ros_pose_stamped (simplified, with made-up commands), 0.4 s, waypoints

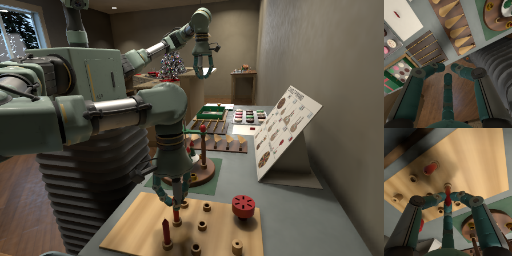R 466 -290 75, 0 0 -100, -50 86 0, 8, tips 0 -12 145, 11 6 145, -10 5 146. L 423 295 322, 0 0 -100, -1 -100 0, 14, tips 0 15 147, 13 -8 147, -13 -8 147. Base. Camera 614 -660 401, -24 91 -33, 97 24 -4
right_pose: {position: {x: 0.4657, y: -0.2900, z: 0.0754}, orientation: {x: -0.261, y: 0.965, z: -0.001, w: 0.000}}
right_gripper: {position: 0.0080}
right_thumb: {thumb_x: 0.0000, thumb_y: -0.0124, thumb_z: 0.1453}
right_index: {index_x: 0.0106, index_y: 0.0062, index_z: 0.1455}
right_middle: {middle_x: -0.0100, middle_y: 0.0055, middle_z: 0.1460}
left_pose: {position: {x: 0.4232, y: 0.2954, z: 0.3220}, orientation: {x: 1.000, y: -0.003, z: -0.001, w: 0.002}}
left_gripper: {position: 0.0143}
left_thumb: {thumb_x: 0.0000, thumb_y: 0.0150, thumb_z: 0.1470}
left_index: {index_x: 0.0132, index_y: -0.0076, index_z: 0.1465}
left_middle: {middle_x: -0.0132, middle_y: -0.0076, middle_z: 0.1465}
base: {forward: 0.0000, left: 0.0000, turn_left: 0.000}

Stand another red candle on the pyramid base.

right_pose: {position: {x: 0.4662, y: -0.2131, z: 0.1056}, orientation: {x: -0.261, y: 0.965, z: -0.002, w: 0.000}}
right_gripper: {position: 0.0000}
right_thumb: {thumb_x: 0.0000, thumb_y: 0.0013, thumb_z: 0.1382}
right_index: {index_x: -0.0065, index_y: -0.0048, index_z: 0.1335}
right_middle: {middle_x: 0.0088, middle_y: -0.0047, middle_z: 0.1331}
left_pose: {position: {x: 0.4228, y: 0.2952, z: 0.3222}, orientation: {x: 1.000, y: -0.003, z: 0.000, w: 0.003}}
left_thumb: {thumb_x: 0.0000, thumb_y: 0.0148, thumb_z: 0.1469}
left_index: {index_x: 0.0129, index_y: -0.0077, index_z: 0.1464}
left_middle: {middle_x: -0.0129, middle_y: -0.0077, middle_z: 0.1464}
base: {forward: -0.0001, left: 0.0000, turn_left: 0.000}
